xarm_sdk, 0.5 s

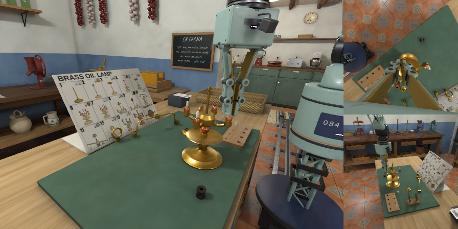R 707 -364 211, 0 0 -100, 70 -71 0, 6. Camera 1180 -260 355, -79 -50 -35, -55 84 3
arm.set_servo_cartesian([706.7, -364.3, 210.5, -179.9, 0.1, 44.7])
arm.set_gripper_position(28)

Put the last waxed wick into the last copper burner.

arm.set_servo_cartesian([705.8, -364.0, 220.0, -180.0, 0.1, 44.7])
arm.set_gripper_position(82)
